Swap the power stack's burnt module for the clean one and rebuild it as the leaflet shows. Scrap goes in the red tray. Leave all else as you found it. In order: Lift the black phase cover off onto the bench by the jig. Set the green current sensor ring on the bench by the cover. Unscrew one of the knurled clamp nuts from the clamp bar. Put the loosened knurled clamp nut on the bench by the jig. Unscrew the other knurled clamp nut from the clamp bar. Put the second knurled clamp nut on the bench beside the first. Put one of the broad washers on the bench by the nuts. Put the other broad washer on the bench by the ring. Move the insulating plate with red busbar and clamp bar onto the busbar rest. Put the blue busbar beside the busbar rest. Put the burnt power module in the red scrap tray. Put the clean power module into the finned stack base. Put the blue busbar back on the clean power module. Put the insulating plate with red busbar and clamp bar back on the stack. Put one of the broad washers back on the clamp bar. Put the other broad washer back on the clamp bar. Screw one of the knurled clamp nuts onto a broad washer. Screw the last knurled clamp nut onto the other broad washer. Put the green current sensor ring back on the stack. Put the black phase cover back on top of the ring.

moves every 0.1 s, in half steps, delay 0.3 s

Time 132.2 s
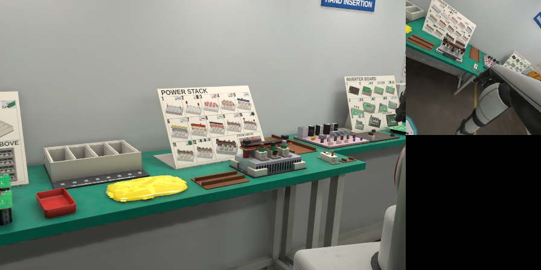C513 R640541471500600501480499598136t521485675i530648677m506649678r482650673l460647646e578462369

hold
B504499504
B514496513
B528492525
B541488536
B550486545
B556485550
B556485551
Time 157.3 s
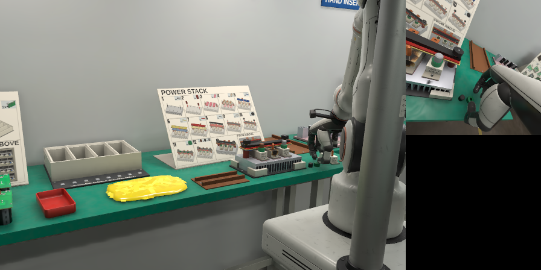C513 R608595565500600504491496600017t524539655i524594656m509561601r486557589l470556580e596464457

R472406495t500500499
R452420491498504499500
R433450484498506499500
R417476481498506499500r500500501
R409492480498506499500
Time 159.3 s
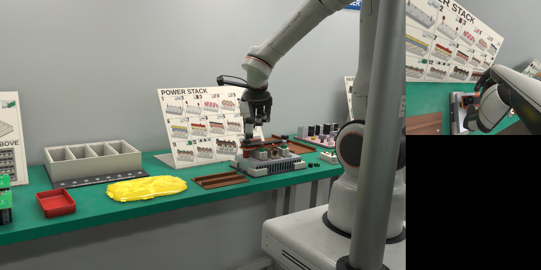C513 R540572551501600502511498599027t523533655i524600656m509562605r486557594l470556584e585460436

hold
R503512499
R503524499
R503526499
R504520495
R516510472
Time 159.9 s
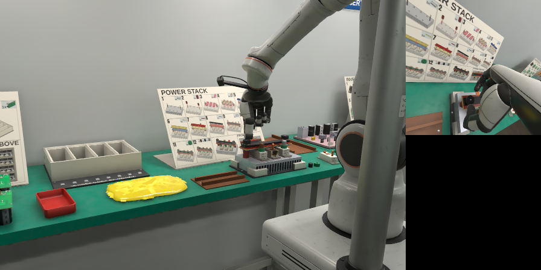C513 R540573551500600502511498599027t523533655i524600656m509562605r486557594l470556584e584460437

R525502454
R511498474
R488500502
R472502510
R464500505i501496499
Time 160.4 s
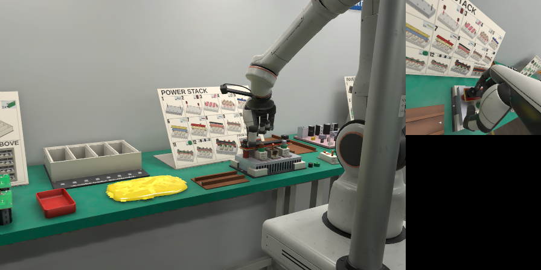C513 R543578545500600502512498599028t523533655i523602657m509562605r486557594l470556584e586460434

R464498492
R471500491i501494498
R489498537500498500500i501493498
R507498583i501493498
R518498561i500499500
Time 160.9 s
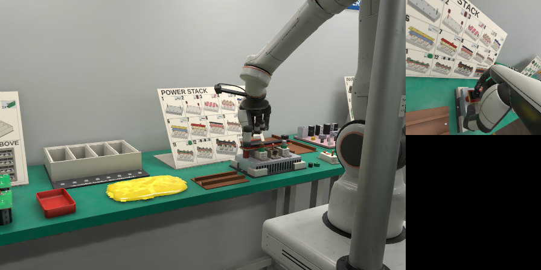C513 R537578546500600502512498599029t523533655i523604657m509562605r486557594l470556584e584460437

R523498512i499502501
R530496490i499503501
R535498495t496504499
R536498508t495505499
R531500508t494506498
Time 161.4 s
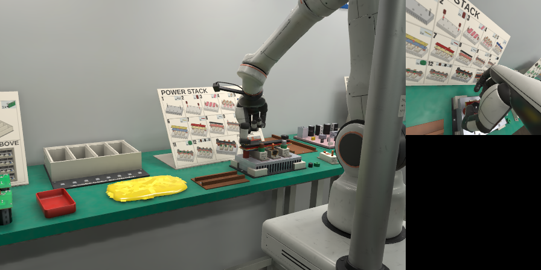C513 R538578556500600501511499599029t527530655i524598656m509562605r486557594l470556584e581461444

R514498465t496507498
R499500418t499506498
R486498438t501501500
R479500489t502498501
R470502511
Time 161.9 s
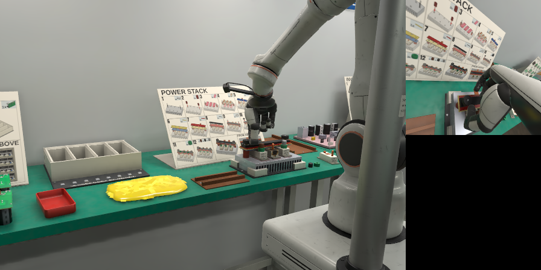C513 R545578553500600502511498599026t521534654i523600656m509562605r486557594l470556584e584460439

R463500507
R463500491i501495499
R472500489i501494498
R489500537i501493498
R509498584i501494498
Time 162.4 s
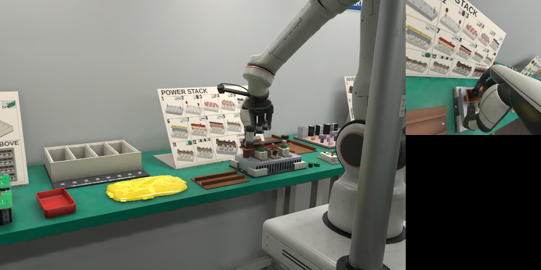C513 R539578547500600502512498599028t523534655i523604657m509562605r486557594l470556584e584460436

R520500562i500499500
R523498513i500502501
R530496490
R535498495
R536498508t496504499
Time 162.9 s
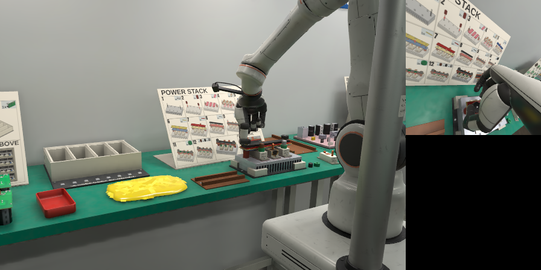C513 R537578556500600501511499599028t525531655i524598655m509562605r486557594l470556584e580461445

R530500510t495506498
R514500465t496508497
R497498417
R486498438t501501500
R481500488t502498501
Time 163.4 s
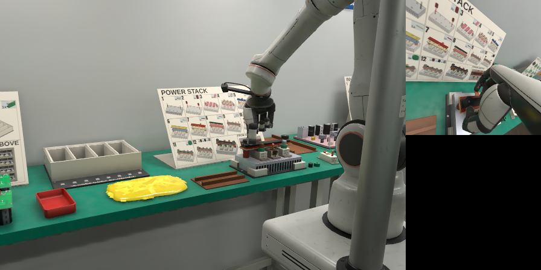C513 R544578556501600502511498599030t523530656i524600656m509562605r486557594l470556584e583460442

R472502510i500498499
R463502507
R463502491t500499500i501496499
R470500488i501494499
R489498537i501493498
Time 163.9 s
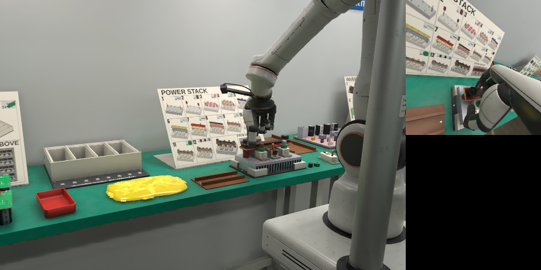C513 R541577546500600502512498599028t523534655i523604657m509562605r486557594l470556584e585460435

R509498584i501493498
R521500560i500499500
R521498513i500502501
R516496493
Rt497503499
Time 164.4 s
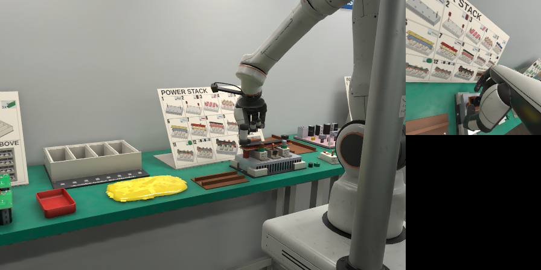C513 R536578554501600501511499599026t523533655i524598655m509562605r486557594l470556584e581461443

Rt496504499
R504500500
R506500500t495505499
R518500499t495505499
R530500499t494506499
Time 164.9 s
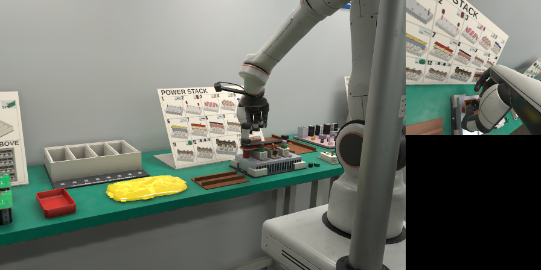C513 R538577555500600502511498599029t526530655i524600656m509562605r486557594l470556584e581461443

R535498510t494507498
R530498512t495508498
R512498464t499508498
R498500415t501506499
R487500436t503499500
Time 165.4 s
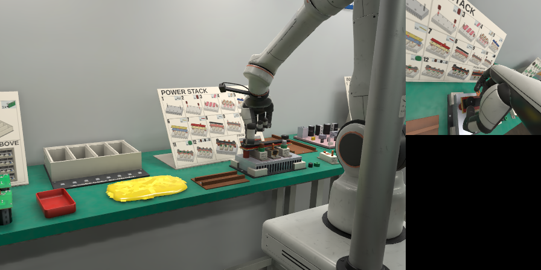C513 R543577555501600502511498599029t521530655i524600656m509562605r486557594l470556584e582461442

R479500487t503496501
R470502511t503496501i500498499
R463500507
R463500491i501495499
R472500489t500499500
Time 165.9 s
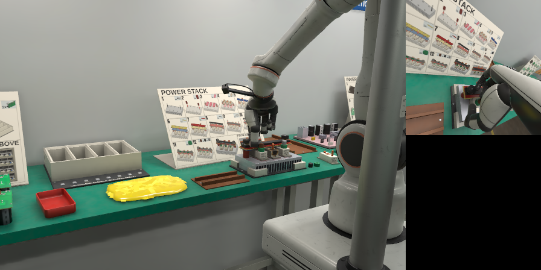C513 R543577545500600503512497599026t522535654i523603657m509562605r486557594l470556584e586460434

R490500535i501493498
R509498584i501494498
R521500565i500499500
R524498514i500502501
R530496490
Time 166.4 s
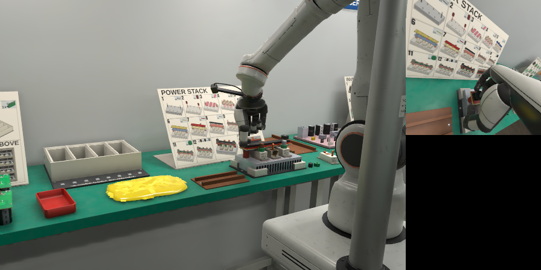C513 R535577548501600502511498599026t523533655i524599656m509562605r486557594l470556584e582460439

R535498495t496503499
R534500507t495504499
R530500510t494506498
R516500466t496507498
R499500418t499506499
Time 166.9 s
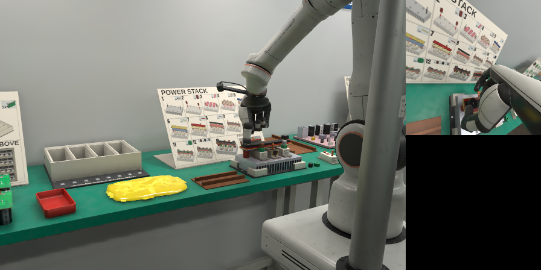C513 R541577555500600502511498599031t527529656i524600656m509562605r486557594l470556584e582461442

R487498436t501501500
R479500487t502498501
R470502511i500498499
R463500507
R463500491
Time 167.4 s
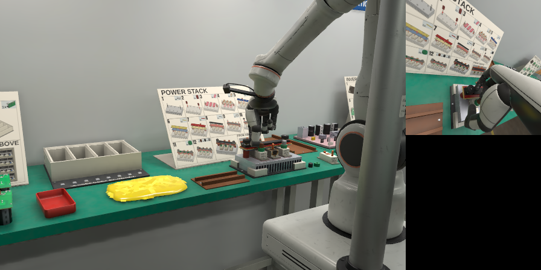C513 R543577545500600503511497599025t521535654i523602657m509562605r486557594l470556584e587460433

R472500489i501494499
R489500537i501493499
R509498584i501493498
R520500562i500499500
R523498512i500502500
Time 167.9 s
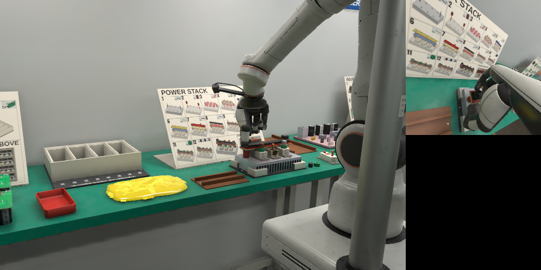C513 R535577546500600502511498599028t523533655i523603657m509562605r486557594l470556584e584460437

R530496490
R535500495
R534500507t496505498
R531500508t495506498
R516498466t495508497
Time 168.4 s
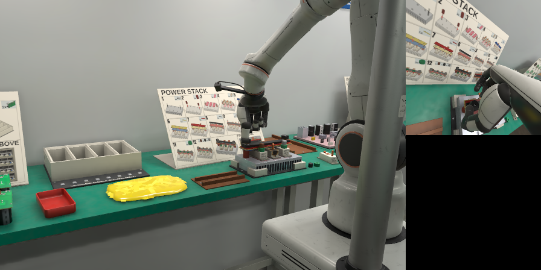C513 R539577555500600502511498599030t527530656i524599656m509562605r486557594l470556584e581461443

R499498418
R486498438t501501500
R479500489t502498501
R470502511
R463502507
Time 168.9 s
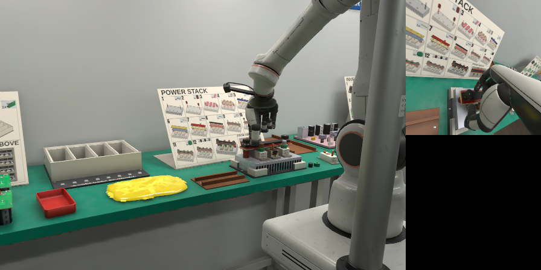C513 R544577547500600502511498599024t521536654i524600656m509562605r486557594l470556584e586460434

R465502490i501496499
R472500489t500499500i501494499
R490498535
R509498584i500494499
R519500564i500499500
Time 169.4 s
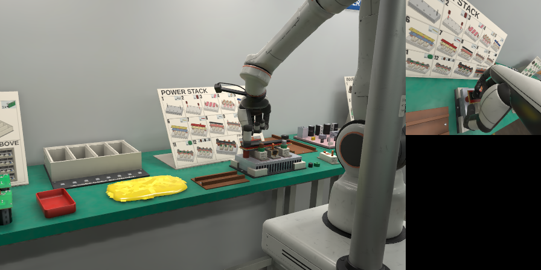C513 R537577546500600502512498599028t523534654i523605657m509562605r486557594l470556584e584460437

R521500513i500501500
R516496493i500502500
Rt497503499
Rt497504499
Rt496504499
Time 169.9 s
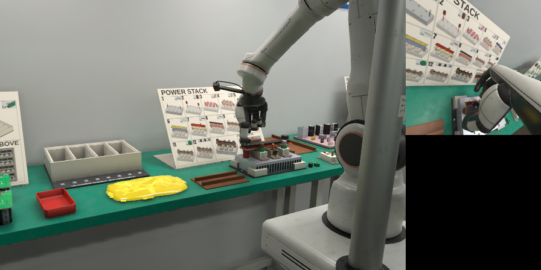C513 R537577556500600501511499599028t526530655i524598656m509562605r486557594l470556584e581461444

R506500500t495505499
R520500499
R530500499t495506499
R535500510
R532500511t495509498
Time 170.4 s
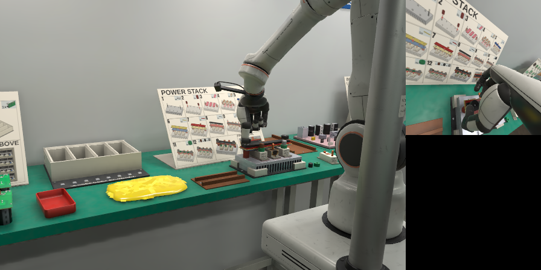C513 R538577555501600502511498599029t526530655i524600656m509562605r486557594l470556584e581461443

R514498465t498509498
R497498417
R486498438t502499500
R480500490t503496501
R470502511t503496501
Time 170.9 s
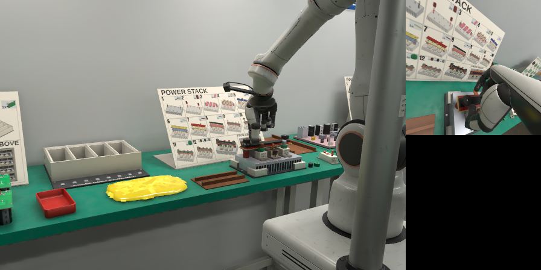C513 R545577553500600502511498599023t520537654i524600656m509562605r486557594l470556584e584460439

R463502507t502497501
R465500490i501496499
R470500488t500499500i501494499
R489500537i501493499
R509498584i501494499
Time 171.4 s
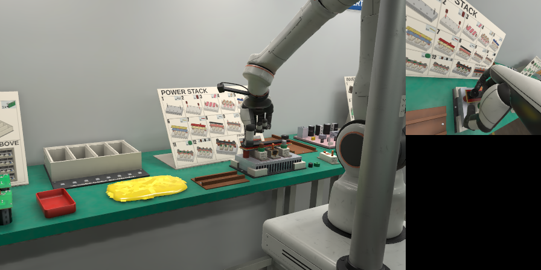C513 R539577547500600502512498599028t523534655i523604657m509562605r486557594l470556584e585460436

R521500565i500499500
R523498512i499502500
R530496490
R535498495t497503499
R534500507t495505499
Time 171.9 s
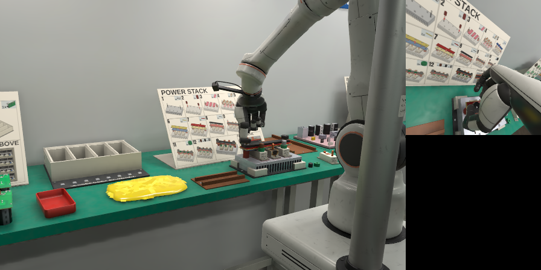C513 R537577557500600501511499599028t525530655i524598656m509562605r486557594l470556584e580461444

R533500509t494506498
R516498466t495508497
R499498418
R487500436t501501500
R479500487t502498501
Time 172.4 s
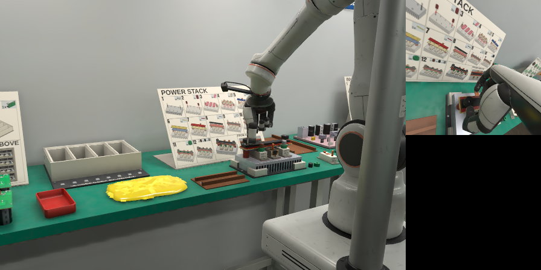C513 R544577556501600502511498599030t522530655i523600656m509562605r486557594l470556584e583460441

R470502511
R463502507t501498501
R464502492i501496499
R472500489i501494499
R490498535i501493499
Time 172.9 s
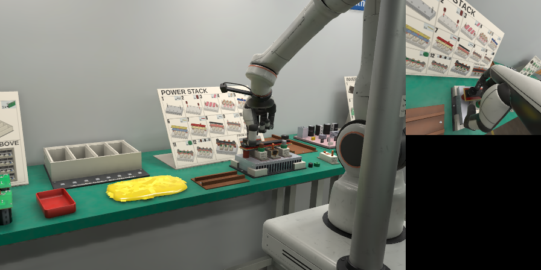C513 R541577546500600502512498599027t523534654i523604657m509562605r486557594l470556584e585460435

R509498584i500493499
R520500562i500499500
R521500511i500502500
R530496490
R535498495t497503499
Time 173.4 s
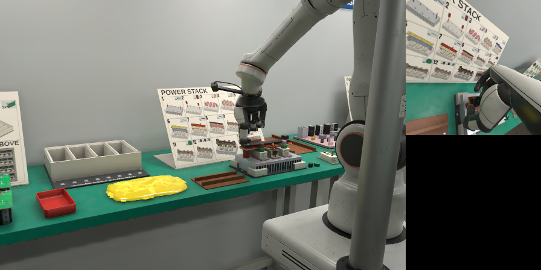C513 R536577554501600502511498599026t523533655i524598656m509562605r486557594l470556584e581461443

R536500508
R530500510t495506498
R515500463t497507498
R497500417t500506498
R485498436t501501500
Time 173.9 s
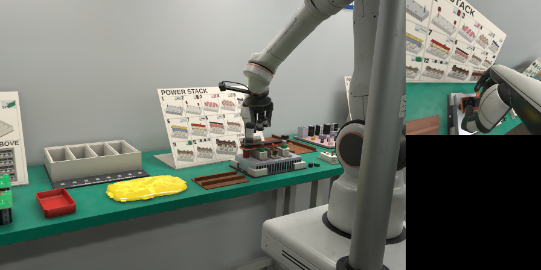C513 R543577555501600502511498599031t525529656i524600656m509562605r486557594l470556584e582460441

R479498487t502498500
R472502510t501497501
R465504505
R465502490
R474502489i500495499
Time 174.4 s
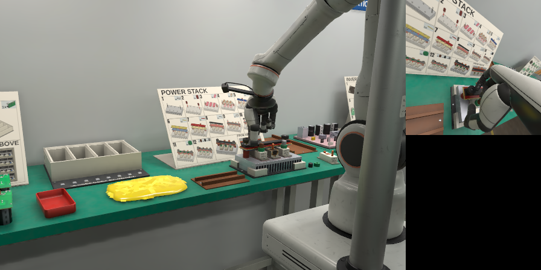C513 R542576546500600503512497599026t523535654i523602657m509562605r486557594l470556584e586460434

R492500536i500494499
R509498584i500495499
R520500562i500499500
R521498511i500502500
R517496490
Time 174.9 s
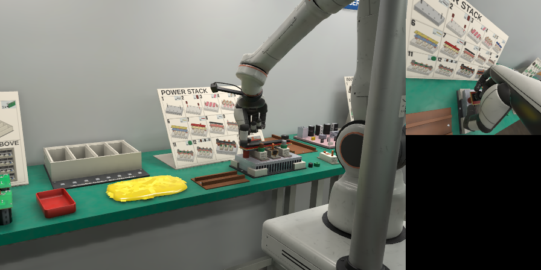C513 R535577549501600502511498599027t523533655i523599656m509562605r486557594l470556584e582460439

Rt497503499
Rt496503499
hold
R508500501t495504499
R520500499
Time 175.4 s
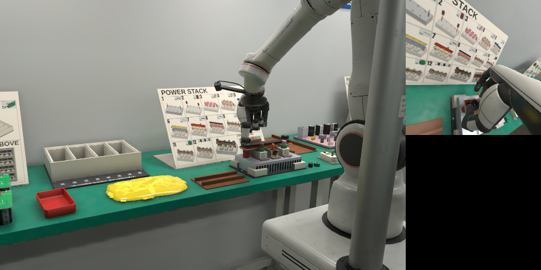C513 R538577555500600502511498599029t526531655i524600656m509562605r486557594l470556584e581461443

R530500499t494505499
R538500507t492506499
R538500507t489507498
R529502460t487509497
R517506416t486511496
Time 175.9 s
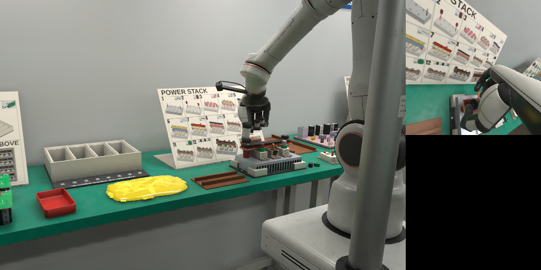C513 R540577555500600502512498599030t530530655i524600656m509562605r486557594l470556584e582461442

R494500439t495505498
R478500489t502498501
R470502511t503496502i500499500
R463502507
R463500491
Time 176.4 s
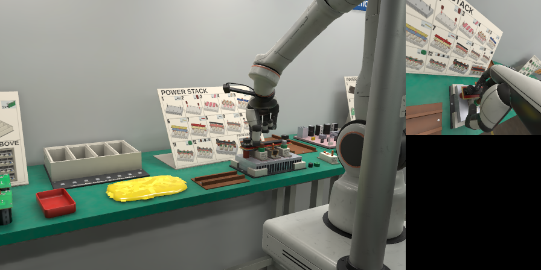C513 R544577545500600503512497599023t520537653i523601656m509562605r486557594l470556584e587460433

R474500485i501495499
R503498508
R533500535i501493499
R532500532i500496499
Ri499500500
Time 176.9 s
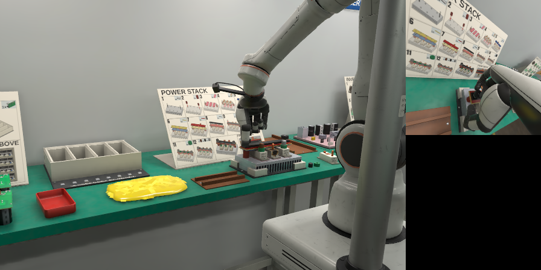C513 R536577545500600502511498599029t523533655i523604657m509562605r486557594l470556584e584460436

Ri499502500
hold
Rt501505500i500497500
Rt501507500i500495500
hold
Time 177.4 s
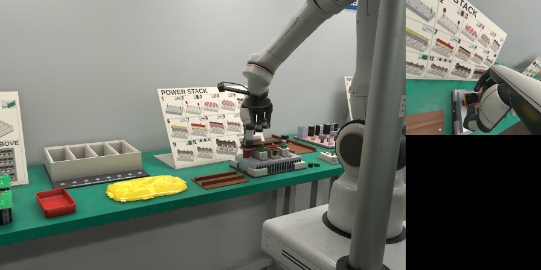C513 R540577550500600502511498599026t523533655i524598656m509562605r486557594l470556584e583460439

Ri501495500
Ri500495500
Rt500501500i500495500
Rt501502500i501495500
Rt501503500i501495500
